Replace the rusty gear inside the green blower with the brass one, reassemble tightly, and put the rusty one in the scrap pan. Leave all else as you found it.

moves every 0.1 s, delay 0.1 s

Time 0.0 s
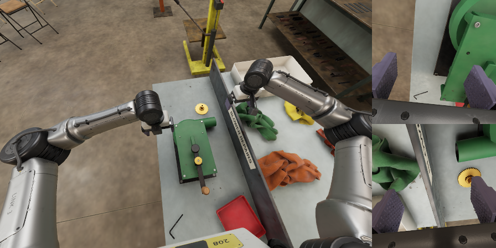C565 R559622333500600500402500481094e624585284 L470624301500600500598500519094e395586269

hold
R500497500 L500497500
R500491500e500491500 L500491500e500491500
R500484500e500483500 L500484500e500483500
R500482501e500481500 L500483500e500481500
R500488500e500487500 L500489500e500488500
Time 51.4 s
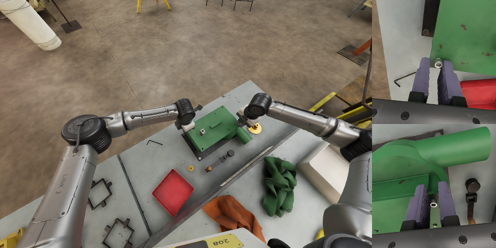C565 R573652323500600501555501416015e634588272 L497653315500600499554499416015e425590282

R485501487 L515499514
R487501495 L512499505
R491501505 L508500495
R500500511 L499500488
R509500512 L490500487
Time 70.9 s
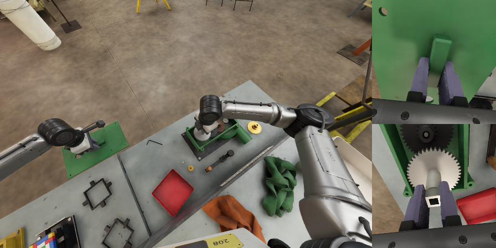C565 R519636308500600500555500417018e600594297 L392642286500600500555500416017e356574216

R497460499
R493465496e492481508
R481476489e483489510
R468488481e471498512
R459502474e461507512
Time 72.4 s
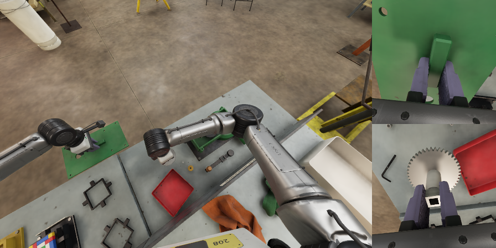C565 R473644277500600500555500417018e553603302 L392642286500600500555500416017e356574216

R462526475
R468528480
R476530485
R487532492
R495533498
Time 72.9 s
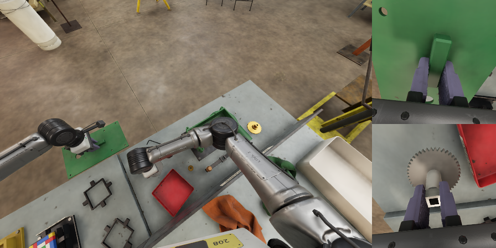C565 R457660266500600500555500417018e535612293 L392642286500600500555500416017e356574216

R500530502
R501525501
R500516501
R499510501500500500514
hold
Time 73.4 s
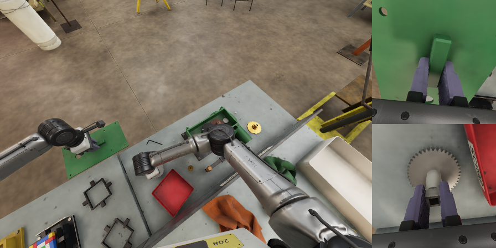C565 R456674266500600500555500417018e534618289 L392642286500600500555500416017e356574216

hold
hold
hold
hold
R500500500
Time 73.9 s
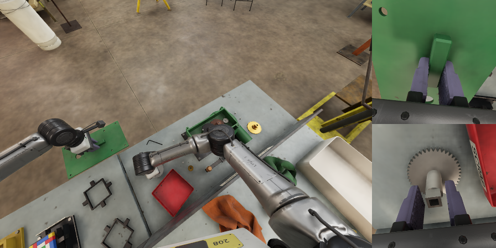C565 R456674266500600500555500417032e534619288 L392642286500600500555500416017e356574216

R500500500
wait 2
R500493501
R500485501500500500506
R502475503
R508468506
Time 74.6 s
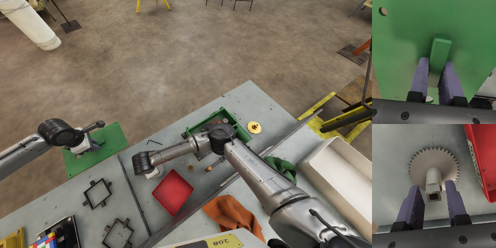C565 R456670266500600500555500417032e534618289 L392642286500600500555500416017e356574216

R521469514
R533473523
R541476528
R543477529e545481517
R543477529e547479515
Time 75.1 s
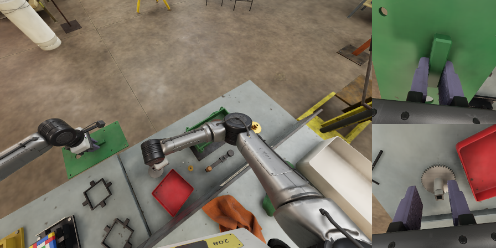C565 R471656276500600500555500417038e547610297 L392642286500600500555500416017e356574216

R543477529
R543477530
R543478530
R543478529
R544477529
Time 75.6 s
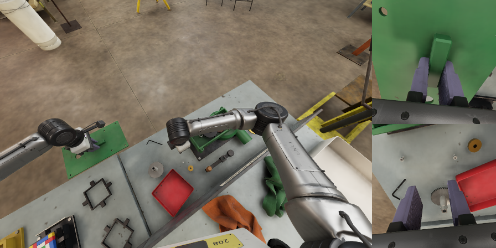C565 R493644291500600500555500417038e572600303 L392642286500600500555500416017e356574216

R544478530
R544480530
R544485530
R545490530
R544497530
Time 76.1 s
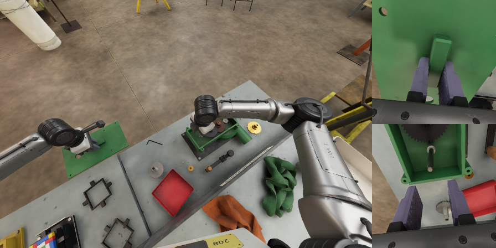C565 R517634307500600500555500417038e596590300 L392642286500600500555500416017e356574216

R540504527
R528515519
R515524510
R504525504
R501519502
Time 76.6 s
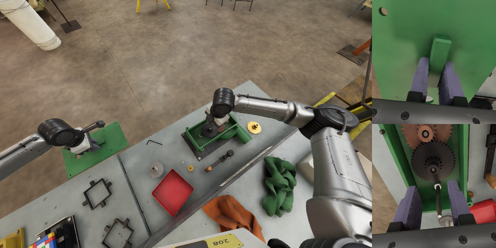C565 R532640317500600500555500417038e610589293 L392642286500600500555500416017e356574216

R499510501
hold
R499500500
hold
R500501500
R500505500e499498501
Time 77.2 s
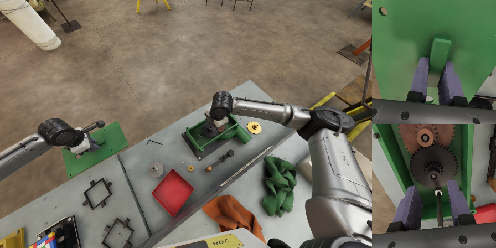C565 R532644317500600500555500417038e609592293 L392642286500600500555500416017e356574216

R500511500
R499520501
R499526500
R499525500
R499519500
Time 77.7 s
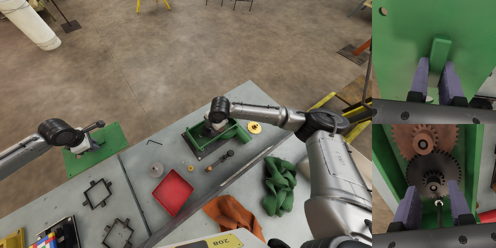C565 R532653317500600500555500417038e609594292 L392642286500600500555500416017e356574216

R499514501
R500509501
hold
R500501500
hold
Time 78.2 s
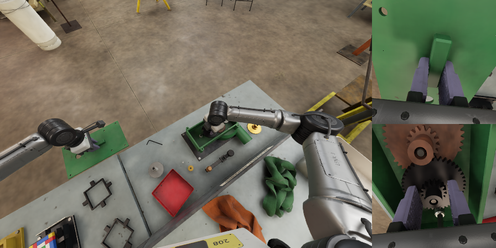C565 R532658317500600500555500417038e608597292 L392642286500600500555500416017e356574216

R499500500500500500462
hold
hold
hold
hold
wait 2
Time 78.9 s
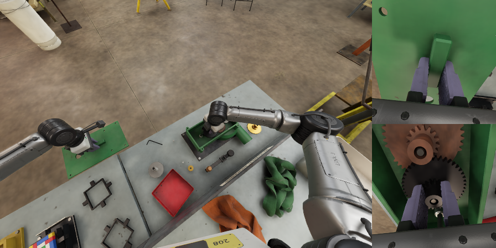C565 R532658317500600500555500417021e608597292 L392642286500600500555500416017e356574216

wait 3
R500493501
R500486501
R500474501
R500464501
R499459501
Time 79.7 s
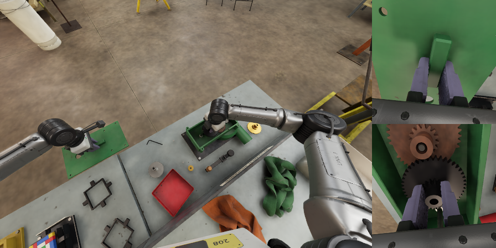C565 R532653317500600500555500417021e609595292 L392642286500600500555500416017e356574216

R499459501
R499460500
R497462500
R488470495
R476479488e483491512
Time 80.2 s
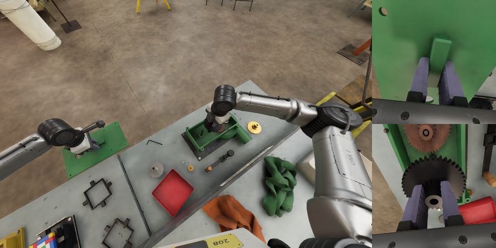C565 R532633317500600500555500417021e610587294 L392642286500600500555500416017e356574216

R463489481
R456496476
R453500474
R454504475
R457512477
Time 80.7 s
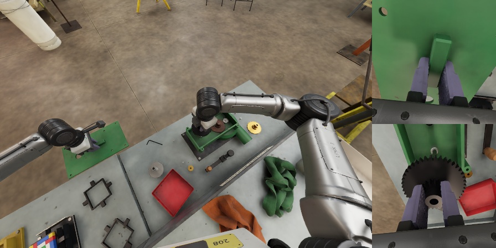C565 R513628306500600500555500417021e595587301 L392642286500600500555500416017e356574216

R460521478
R463529480
R466535482
R468539483
R469541483
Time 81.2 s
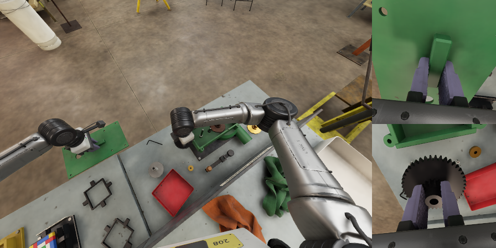C565 R493641295500600500555500417021e574597304 L392642286500600500555500416017e356574216

R470541484
R472541485e471522491
R477540488e476520491
R483539492e482520490
R491537496e490519490
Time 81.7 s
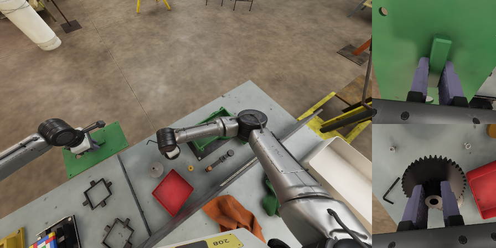C565 R479663286500600500555500417021e559609299 L392642286500600500555500416017e356574216

R497535499e496516490
R500531501e499513492
R501525501
R500516501
R500509501500500500513
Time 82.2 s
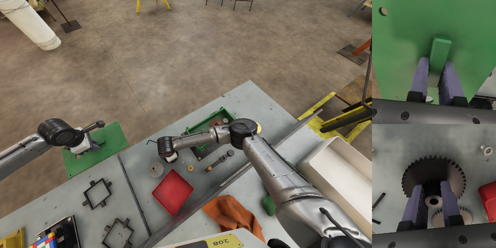C565 R476680285500600500555500417021e556617294 L392642286500600500555500416017e356574216

hold
hold
hold
R500501501
hold
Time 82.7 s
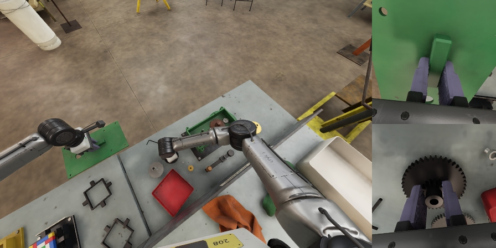C565 R476683285500600500555500417029e555618294 L392642286500600500555500416017e356574216

hold
hold
R499494501
R500486501
R500475501
R500468501500500500504
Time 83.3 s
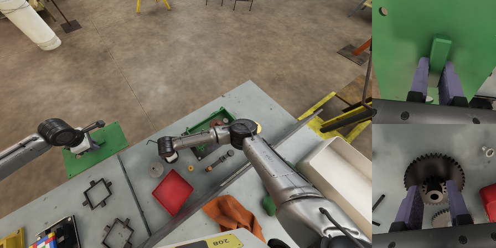C565 R477679285500600500555500417034e556617294 L392642286500600500555500416017e356574216

R502463502
R507462505
R517462510
R526463516
R532463519
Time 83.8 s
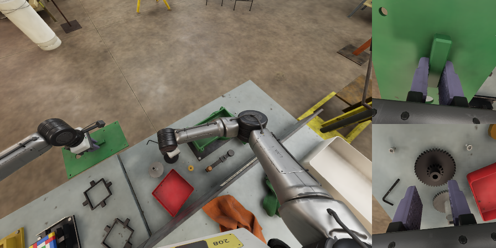C565 R481660288500600500555500417038e560609299 L392642286500600500555500416017e356574216

R534464521
R536466521e538472506
R537468522e539473503
R538469522
R538471522
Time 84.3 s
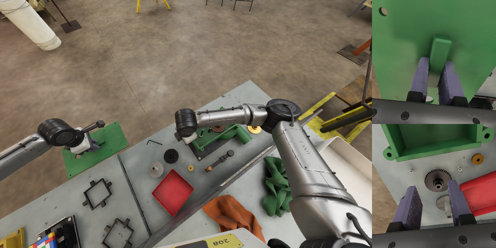C565 R500642299500600500555500417038e579596303 L392642286500600500555500416017e356574216

R539477523
R541485525
R543494526
R545502527
R544511526
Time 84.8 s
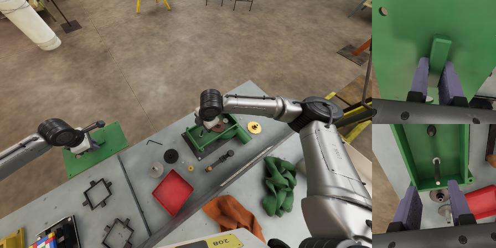C565 R521633312500600500555500417038e600587299 L392642286500600500555500416017e356574216

R542517525
R539520523
R535519520
R525514514
R515509509
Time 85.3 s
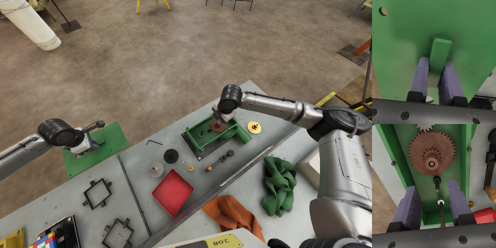C565 R542642324500600500555500417038e615588290 L392642286500600500555500416017e356574216

R506504505
hold
hold
R499500500
hold
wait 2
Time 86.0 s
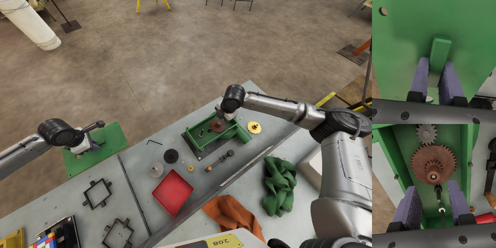C565 R545644325500600500555500417038e617588289 L392642286500600500555500416017e356574216

R498500501
hold
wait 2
R500506500
R500514500e499502500
R499523500
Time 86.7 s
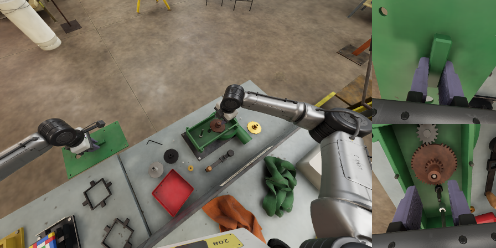C565 R544645325500600500555500417038e616589289 L392642286500600500555500416017e356574216

R499527500
R499526500
R500521500
R500515501
R500510500
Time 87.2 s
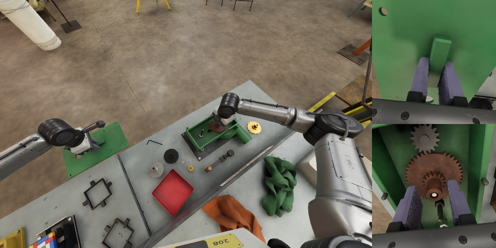C565 R544657325500600500555500417038e615593289 L392642286500600500555500416017e356574216

hold
R500501501
R500500501500500500462
hold
R499500500
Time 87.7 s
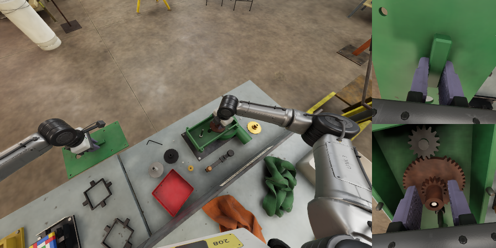C565 R544660325500600500555500417038e614594288 L392642286500600500555500416017e356574216

hold
hold
hold
hold
hold
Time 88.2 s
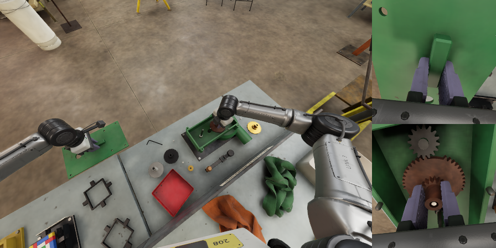C565 R544660325500600500555500417021e614595288 L392642286500600500555500416017e356574216

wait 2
R499494500
R499486500
R499473501
R499462501
R499451501
R498451499
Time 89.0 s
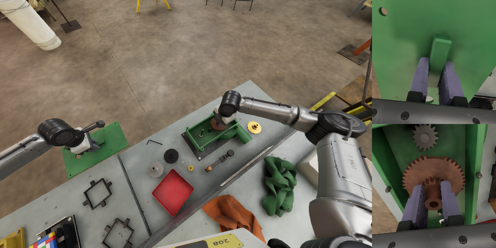C565 R544650325501600500555500417021e616592289 L392642286500600500555500416017e356574216

R493455493
R488465484
R479470474e496490506
R474474466e490492509
R471479462e486496511
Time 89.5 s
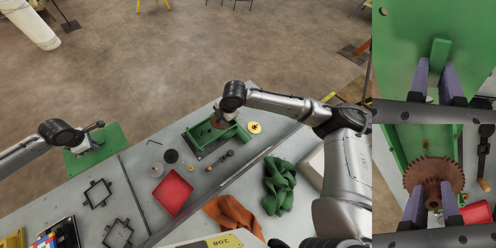C565 R538631317500600500555500417021e616584290 L392642286500600500555500416017e356574216

R470486461e483500512
R469493459e478504513
R468499458e474508514
R469507459e471514513
R470513460e468517512
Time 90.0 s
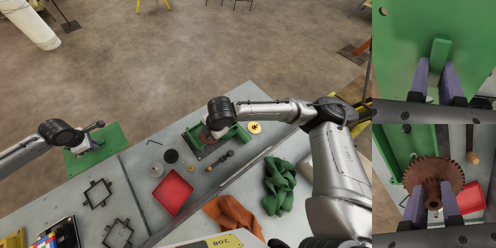C565 R523626295500600500555500417021e606585297 L392642286500600500555500416017e356574216

R471519462e466520510
R471523462e464523508
R472525463e463526505
R473525463e462527502
R473525463e460528499
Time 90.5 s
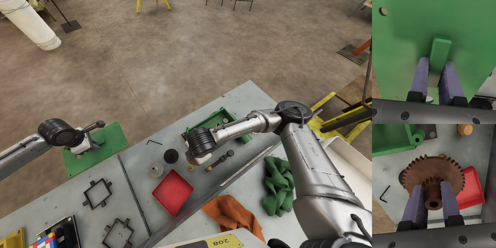C565 R508638275500600500555500417021e587596301 L392642286500600500555500416017e356574216

R472525463e459528497
R472525463e458529493
R472525463e459529490
R472525463e459528487
R473525463e461526484
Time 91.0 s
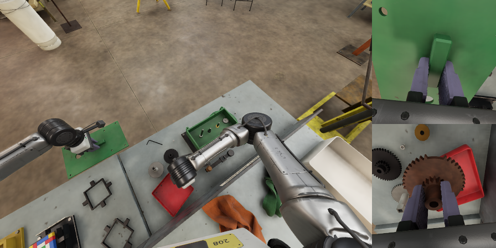C565 R494652255500600500555500417021e566611298 L392642286500600500555500416017e356574216

R475523466e464523483
R477520470e469520483
R483514478e478515487
R490508486e486508492
R496502495e494503497
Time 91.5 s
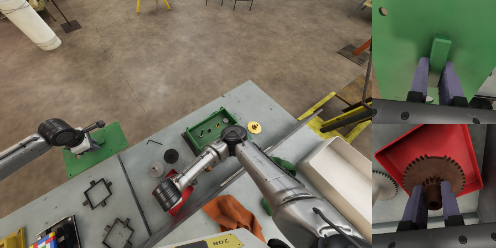C565 R483663240500600500555500417021e549623290 L392642286500600500555500416017e356574216

Re499501499
R499498501
hold
R499500500
R500504501
R500511501
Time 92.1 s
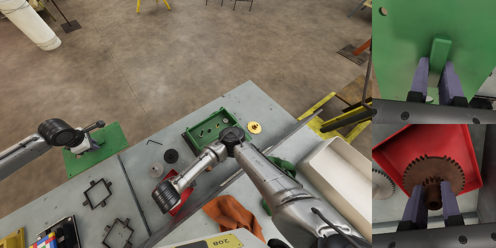C565 R483664239500600500555500417021e547624288 L392642286500600500555500416017e356574216

R500521501
R500528500
R500528500
R500522500
R499514501
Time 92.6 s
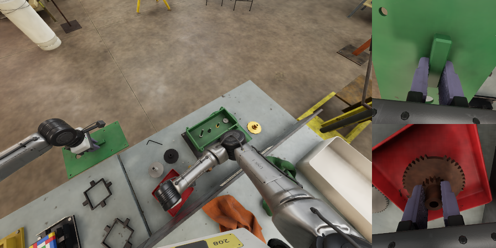C565 R483675239500600500555500417021e550628286 L392642286500600500555500416017e356574216

R499512501500500501512
hold
hold
hold
hold
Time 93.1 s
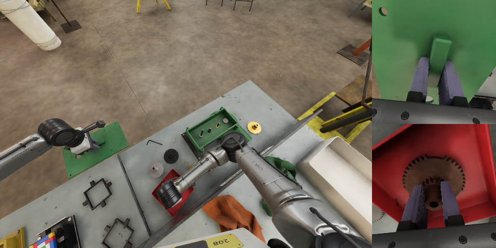C565 R483681239500600500555500417021e551629284 L392642286500600500555500416017e356574216

hold
hold
hold
R499494500e496495504
R500486500e496493506
R500475502
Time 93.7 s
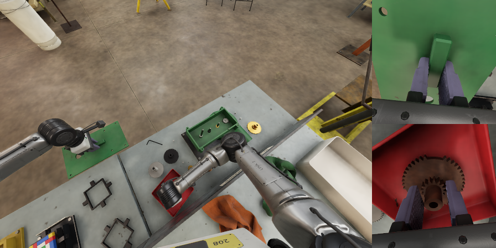C565 R483680239500600500555500417033e550629285 L392642286500600500555500416017e356574216

R503469505500500500504
R511468514
R521471524
R529474533
R532477537
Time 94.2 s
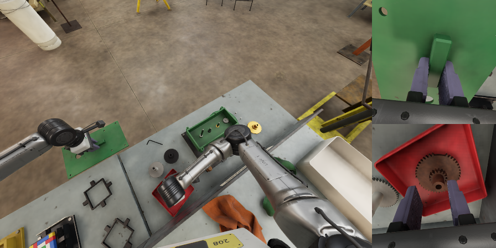C565 R487665244499600500555500417037e554622291 L391642286500600500555500416017e356574216

R533478538
R532477538
R533477537
R534479537
R535483537
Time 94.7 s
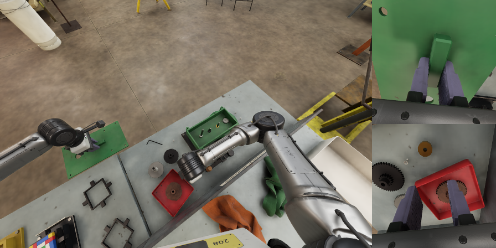C565 R504653263499600500555500417037e578607299 L392642286500600500555500416017e356574216

R536486537
R539489536
R540492536
R541495535
R542496535
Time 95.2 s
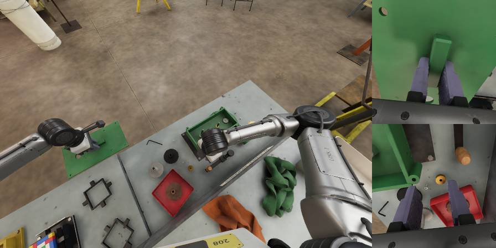C565 R524646283499600500555500417037e604594295 L392642286500600500555500416017e356574216

R542496535
R543496534
R544497532
R545498530e529484476
R546499529e525485477
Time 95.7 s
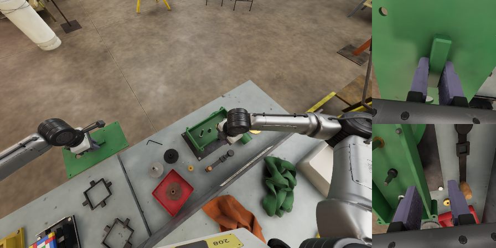C565 R546644300499600500555500417037e625585283 L392642286500600500555500416017e356574216

R547499529e523487477
R547501527
R547504527
R546509525
R546513523
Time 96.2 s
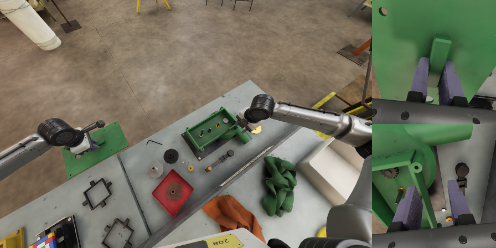C565 R571644315499600499556500417037e637579271 L392642286500600500555500416017e356574216

R545518521
R545523519
R544526518
R543528517
R540526516e499502501
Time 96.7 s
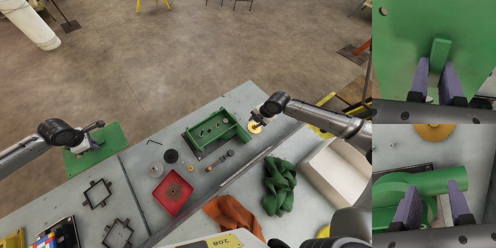C565 R595654326499600499555500417037e641580265 L392642286500600500555500416017e356574216

R535524515e497502504
R525517512e497505503
R515511507
R507505503
hold
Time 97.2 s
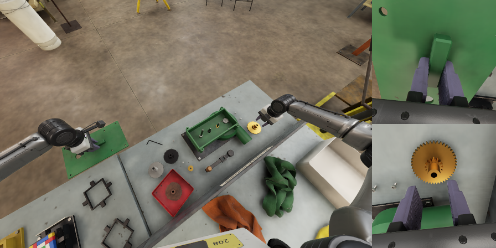C565 R611665333499600500556500417037e640582266 L392642286500600500555500416017e356574216

hold
hold
R499506500
R498514500
R496523499
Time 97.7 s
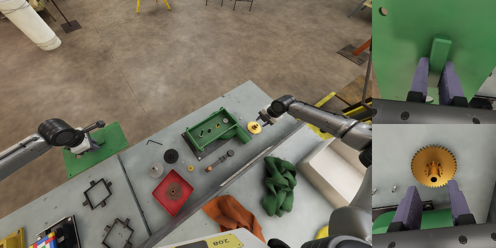C565 R611667333500600500555500417037e639583266 L392642286500600500555500416017e356574216

R496527499
R498526499
R499521500
R499515501
R499510501
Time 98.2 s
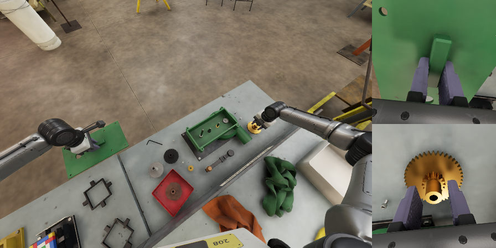C565 R610679332500600500555500417037e636588269 L392642286500600500555500416017e356574216

R499505501
hold
hold
R500499500500500499462
hold
hold
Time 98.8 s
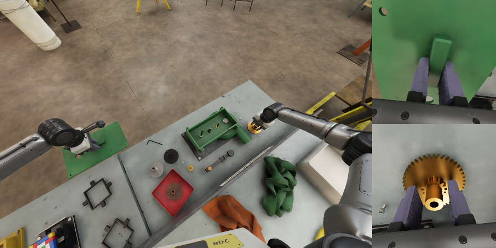C565 R610681333500600500555500417037e635590270 L392642286500600500555500416017e356574216

hold
hold
hold
hold
hold
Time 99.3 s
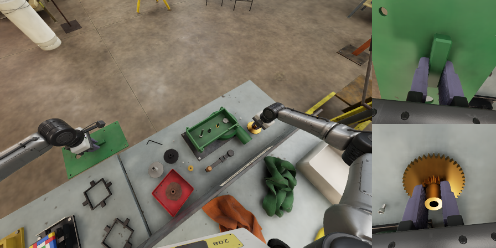C565 R610681333500600500556500417020e635590270 L392642286500600500555500416017e356574216

hold
hold
R500500501
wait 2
R500493501
R500485501
R500472502
R500461502
R500456502
